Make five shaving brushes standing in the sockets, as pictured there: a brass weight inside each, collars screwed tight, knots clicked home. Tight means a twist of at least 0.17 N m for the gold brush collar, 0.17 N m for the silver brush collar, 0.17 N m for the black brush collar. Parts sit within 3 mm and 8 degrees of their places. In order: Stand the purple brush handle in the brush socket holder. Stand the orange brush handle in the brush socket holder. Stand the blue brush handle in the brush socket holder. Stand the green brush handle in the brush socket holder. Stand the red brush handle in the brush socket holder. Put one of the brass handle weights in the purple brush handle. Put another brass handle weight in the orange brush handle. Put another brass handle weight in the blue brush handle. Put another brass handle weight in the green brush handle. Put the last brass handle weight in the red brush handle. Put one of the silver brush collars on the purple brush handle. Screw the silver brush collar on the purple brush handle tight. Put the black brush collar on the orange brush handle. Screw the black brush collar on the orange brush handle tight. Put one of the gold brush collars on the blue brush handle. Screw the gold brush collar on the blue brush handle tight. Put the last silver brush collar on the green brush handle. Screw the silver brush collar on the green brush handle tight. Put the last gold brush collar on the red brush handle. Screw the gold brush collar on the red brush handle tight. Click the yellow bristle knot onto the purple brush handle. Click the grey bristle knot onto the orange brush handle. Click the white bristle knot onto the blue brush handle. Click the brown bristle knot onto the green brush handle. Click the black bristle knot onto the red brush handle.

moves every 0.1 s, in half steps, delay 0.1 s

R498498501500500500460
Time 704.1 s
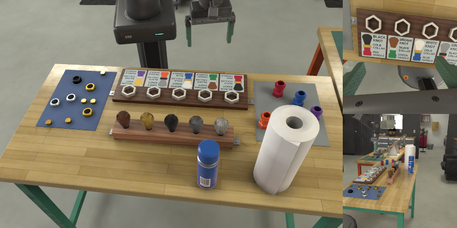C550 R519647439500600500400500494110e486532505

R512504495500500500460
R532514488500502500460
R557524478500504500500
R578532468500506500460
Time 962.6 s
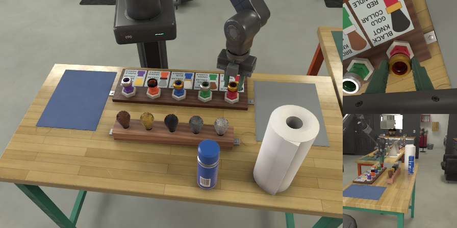C550 R539686429500600500578501438035e512556481

R498498501500608500500
R498498501499610498500
R497498503500610500500
R498498501500608500500
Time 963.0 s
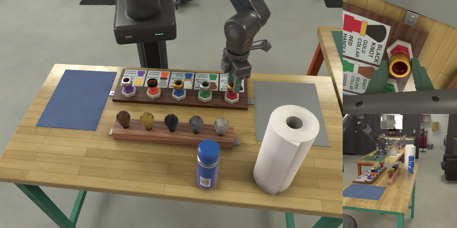C550 R539686429500600500506500400035e512556481

R498498501500608500500
R497498503500608500500
R497498503500608500500
R497498503500608500500
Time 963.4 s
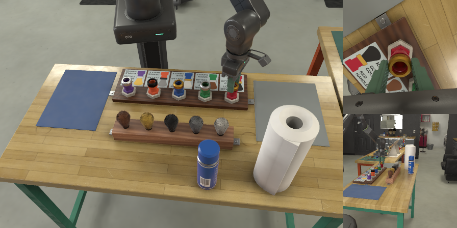C550 R539686429501600500431500428035e512556481

R497498503501608502500
R497498503501608502500
R497498503500610500500
R497498503500610500500
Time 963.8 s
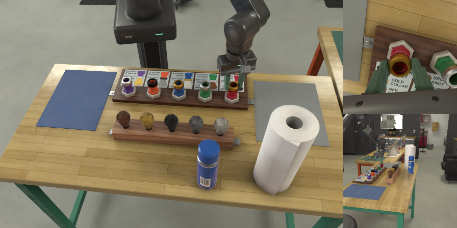C550 R539686429501600500400501502035e512556482

R497498503501608502500
R497498503501608502500
R497498503500608500500
R497498503500608500500
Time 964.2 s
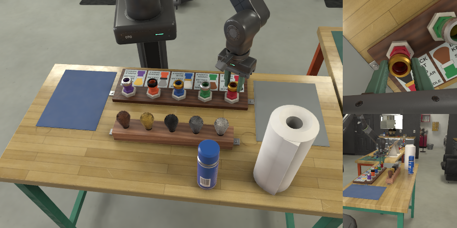C550 R539686429500600500427500568035e512556481

R497498503500608500500
R497498503500608500500
R497498503500608500500
R498498501503610500500
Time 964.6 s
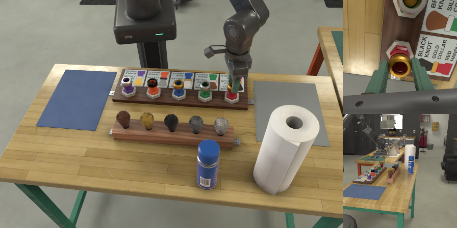C550 R539686429500600499510501599035e512556482

R498498501503602500510
R497498503500562500500
hold
R498498501500504500500
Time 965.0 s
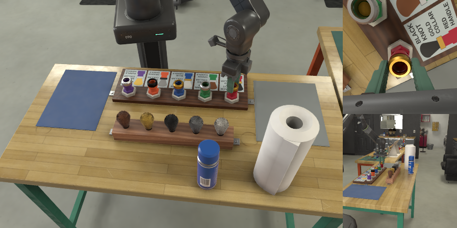C550 R539686429500600500556500583035e512556482

hold
hold
R498498501500492500500
R498498501500454500500
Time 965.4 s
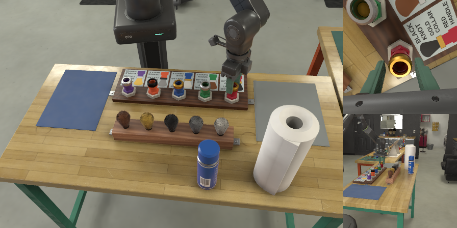C550 R539686429500600500555500584045e512556481

R498498501500412500500
R497498503500394500500
R497498503500392500500
R498498501500394500500
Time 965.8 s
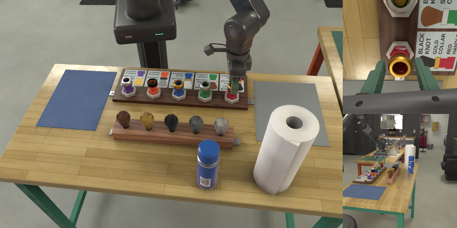C550 R539686429500600500494500600045e512556481

R498498501500394500500
R500498503500392500500
R500498503500392500500
R498498501500392500500
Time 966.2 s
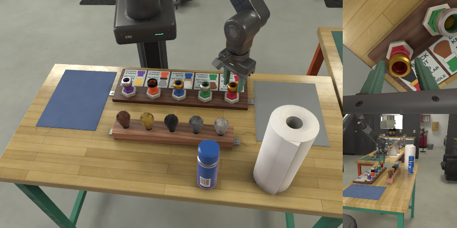C550 R539686429500600500423500564045e512556481

R497498500500392500500
R498498501500392500500
R498500501500392500500
R497500503500392500500
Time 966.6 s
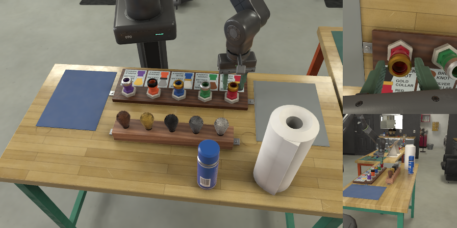C550 R539686429500600500403500476045e512556481

R497498503500392500500
R498496501500394500500
R498498501500394500500
R498498501500392500500
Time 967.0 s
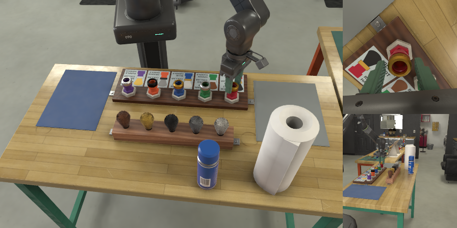C550 R539686429500600500442500418045e512556481

R498498501500392500500
R498498501500392500500
R498498501500392500500
R498498501500392500500
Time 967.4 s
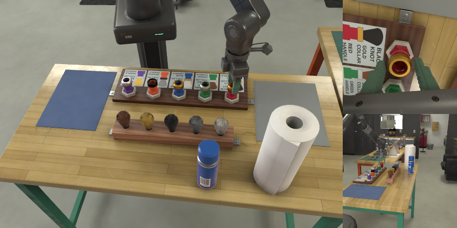C550 R539686429500600500531500405045e512556481

R497498503500392500500
R497498503500392500500
R498498501500392500500
R498498501500392500500
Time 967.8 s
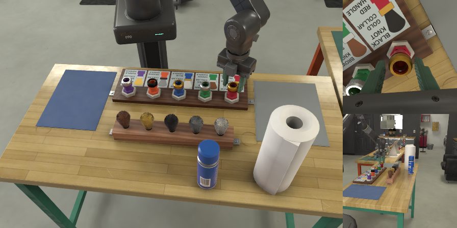C550 R539686429499600500591501458045e512556481

R498500501499394498500
R498498501499394498500
R498498501500400500483
R498498501500434500500
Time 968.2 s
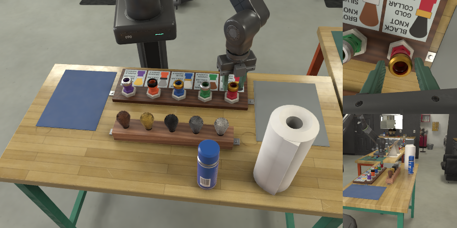C550 R539686429500600500593500536045e512556481

R498498501500472500500
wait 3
R498498501500500500492
hold
hold
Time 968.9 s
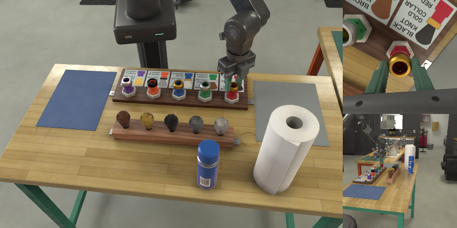C550 R539686429500600500588500547035e512556481

R497498503500546500500
R497498503500592500500
R497498503500606500500
R497498503500608500500
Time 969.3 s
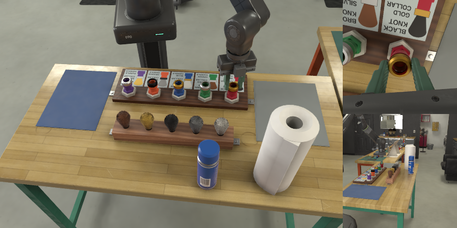C550 R539686429500600500600500495035e512556481

R498498501500610500500
R498498501500608500500
R498498501500608500500
R498498501500608500500
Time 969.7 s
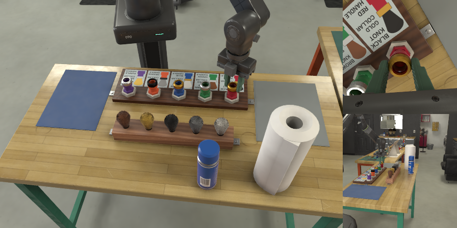C550 R539686429500600500571500430035e512556481

R498498501500608500500
R498498501500608500500
R498498501500608500500
R498498501500610500500
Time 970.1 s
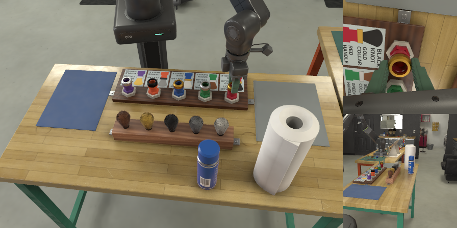C550 R539686429500600501496501400035e512556481

R498498501500610500500
R498498501500608500500
R498498501500608500500
R497498503500608500500
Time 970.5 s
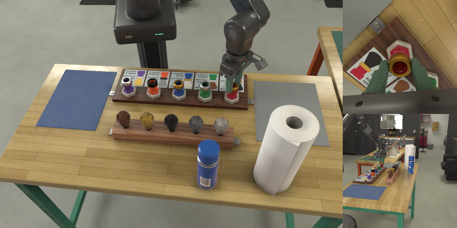C550 R539686429500600501417501444035e512556481

R497498503500608500500
R497498503500608500500
R498498501500608500500
R498498501501608502500
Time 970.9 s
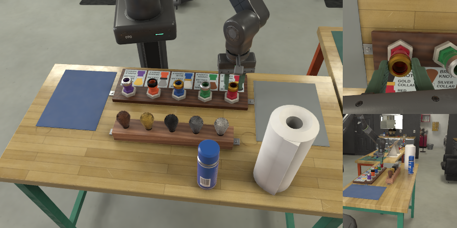C550 R539686429501600500403501523035e512556481

R497498503501608502500
R497498503500610500500
R497498503500610500500
R497498503500608500500
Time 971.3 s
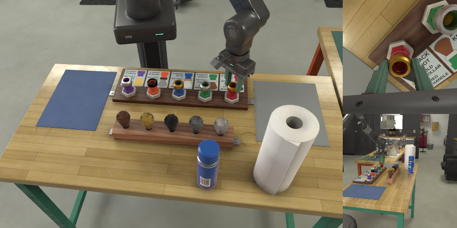C550 R539686429501600500443500582035e512556481

R497498503500608500500
R497498503501608502500
R498498501501608502500
R497498503500602500510
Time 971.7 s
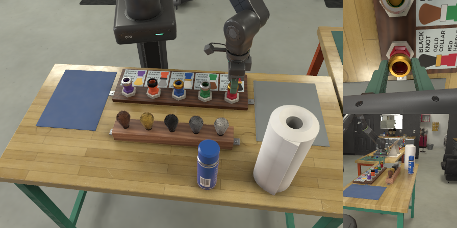C550 R539686429500600500521500598035e512556481

R497498503500562500500
R498498501500522500500
hold
hold
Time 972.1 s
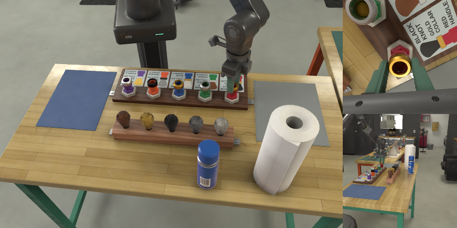C550 R539686429500600500557500582043e512556481

hold
R498498501500492500500
R497498503500454500500
R497498503500414500500
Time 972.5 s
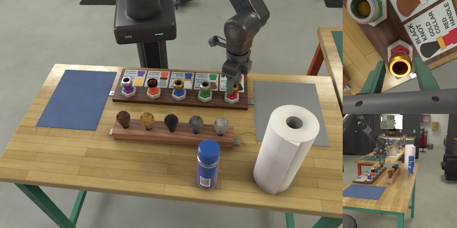C550 R539686429500600500543500590045e512556481

R498498501500396500500
R498498501500392500500
R498498501500392500500
R498498501500392500500
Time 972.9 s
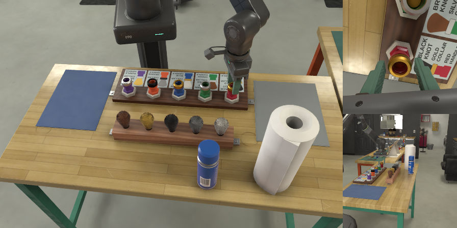C550 R539686429500600500465500594045e512556481

R498498501500392500500
R498500501500392500500
R498498501500392500500
R498498501500392500500
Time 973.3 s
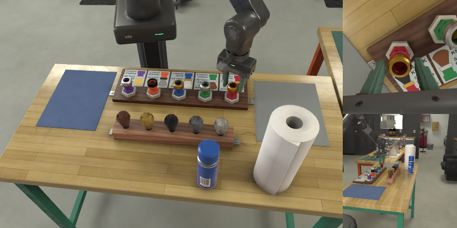C550 R539686429500600500407500537045e512556481

R498498501500392500500
R497498503500392500500
R497498503500392500500
R498498501500394500500
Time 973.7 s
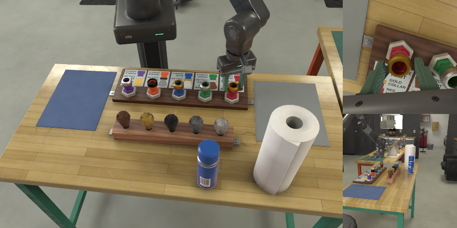C550 R539686429500600500410500457045e512556481

R498498501500394500500
R498498501500392500500
R498498501500392500500
R498498501500392500500
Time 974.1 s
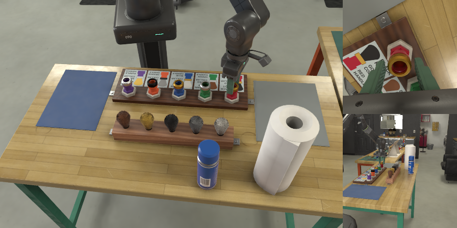C550 R539686429500600500470500405045e512556481

R498498501500392500500
R497498503500392500500
R497498503500392500500
R498498501500392500500
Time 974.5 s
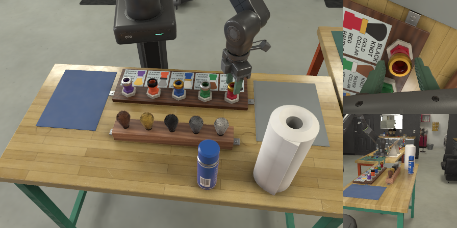C550 R539686429500600500540501409045e512556481

R500498503499392498500
R500500503499394498500
R498498501500394500500
R497498500500392500500
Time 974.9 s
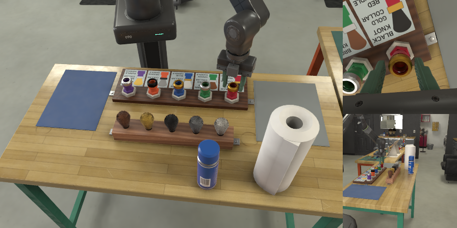C550 R539686429500600500597500477045e512556481

R498498501500392500500
R498498501500400500483
R498498501500434500500
R497498503500472500500
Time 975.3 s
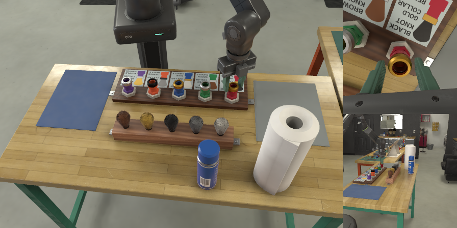C550 R539686429500600500591500541045e512556481

hold
R498498501
R498498501500500500492
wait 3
R498498501499546498500
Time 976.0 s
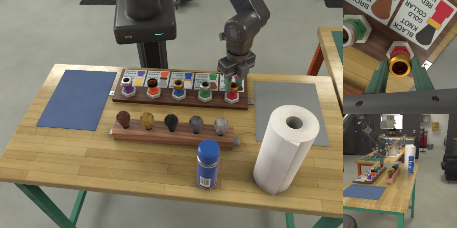C550 R539686429499600500588501547035e512556481

R498498501499592498500
R498498501500608500500
R498498501500608500500
R498498501500608500500
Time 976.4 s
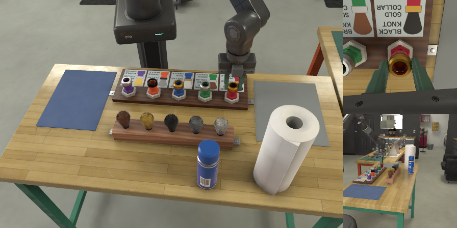C550 R539686429499600500597501474035e512556481

R498498501500608500500
R498498501500608500500
R498498501499608498500
R498498501499610498500
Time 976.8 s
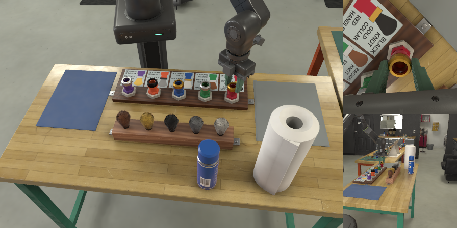C550 R539686429500600501555501417035e512556481

R498498501500610500500
R498498501500608500500
R498498501500608500500
R498498501500608500500
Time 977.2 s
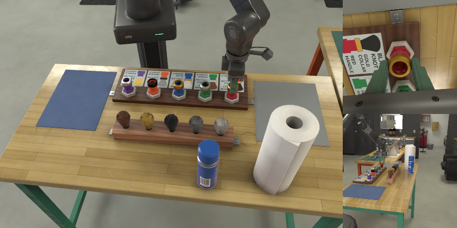C550 R539686429500600501465501406035e512556481

R498498501500608500500
R498498501498608501500
R497498503498608501500
R496498501500608500500
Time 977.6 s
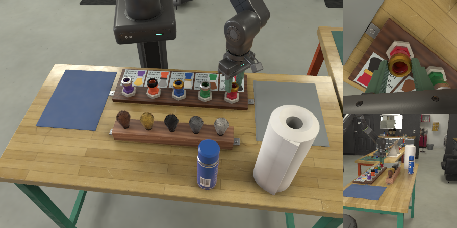C550 R540687429500600500408500462035e512556481

R496498501500610500500
R497498503500610500500
R497498503500608500500
R497498503501608502500
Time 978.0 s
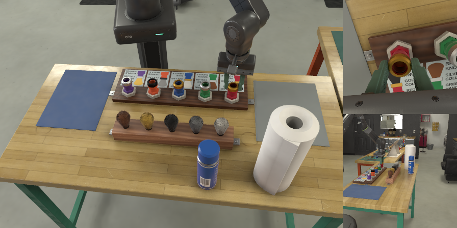C550 R539687429501600500406501533035e512556481

R497498503501608502500
R497500503500608500500
R497500503500608500500
R497498503501608502500
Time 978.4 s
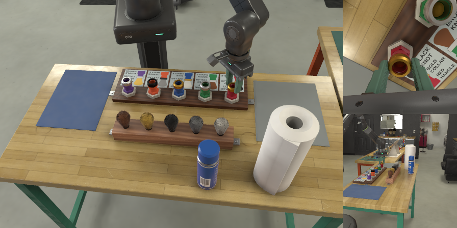C550 R539687429501600499460501592035e512556481

R497498503501610502500
R497498503500610500500
R497498503500600500510
R497498503500562500500
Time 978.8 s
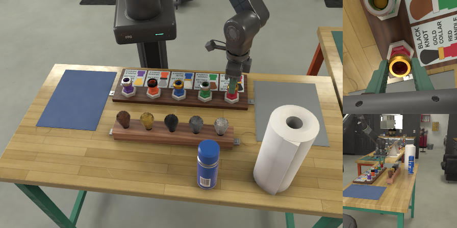C550 R539687429500600499548500588035e512556481

R498498501500522500500
R498498501
R498498501500492500500
R498498501500458500500
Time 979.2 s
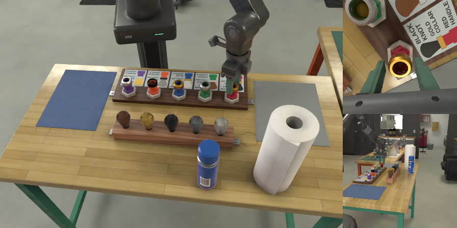C550 R539687429500600500555500584045e512556481

R498498501500424500500
R498498501500408500500
R498498501500404500500
R498498501500404500500
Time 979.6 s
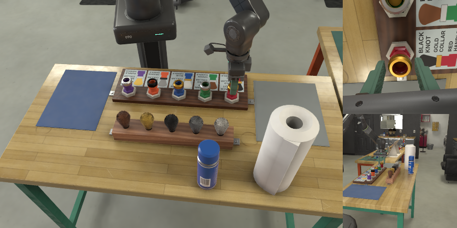C550 R539687429500600500502500600045e512556481

R498498501500404500500
R498498501500404500500
R498498501500404500500
R498498501500404500500
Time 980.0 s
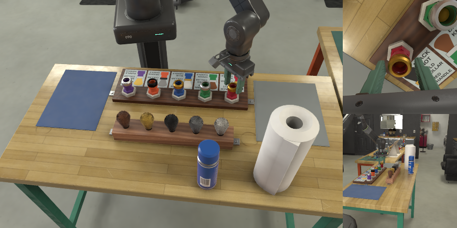C550 R539687429500600500428500569045e512556481

R497500503500406500500
R497500503500406500500
R498498501500404500500
R498498501500404500500
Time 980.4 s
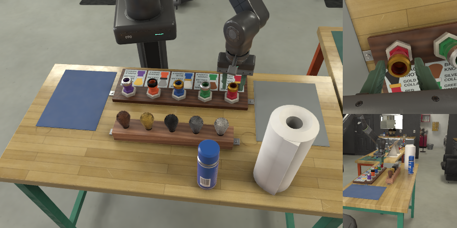C550 R539687429500600500400500503045e512556481

R498498501500410500483
R498498501500442500500
R498498501500476500500
hold
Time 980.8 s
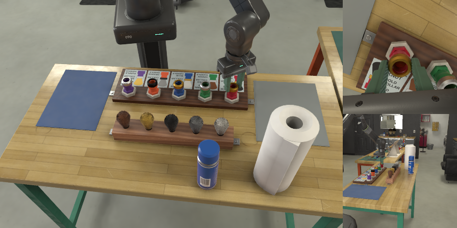C550 R539687429500600500409500459035e512556481

hold
R500498503500500500492
hold
hold
hold
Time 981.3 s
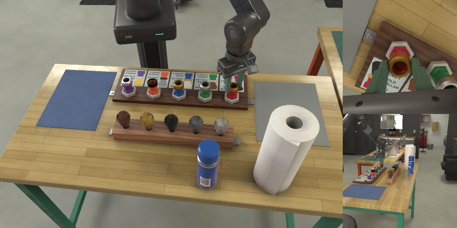C550 R539687429500600500409500459035e512556481

R497498503500538500500
R497498503500578500500
R498498501500590500500
R498498501500590500500
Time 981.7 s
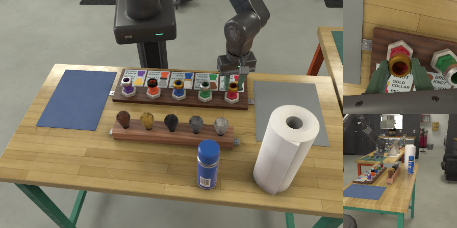C550 R539687429499600500400499504035e512556481

R498498501499592498500
R498498501499592498500
R498498501499590498500
R498498501500590500500
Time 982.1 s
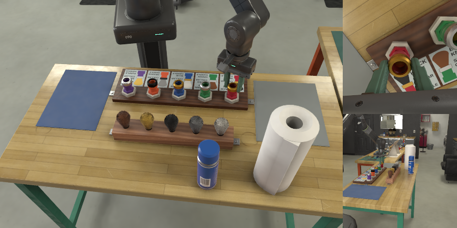C550 R539687429500600500426500567035e512556481

R498498501500592500500
R498498501499590498500
R498498501499582498500
R498498501499574498500
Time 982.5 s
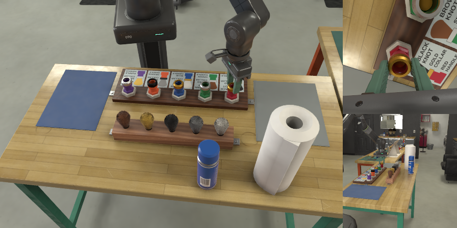C550 R539687429500600500476500597035e512556481

R498498501500564500500
R498498501500552500500
R498498501500532500500
R497498503500514500500
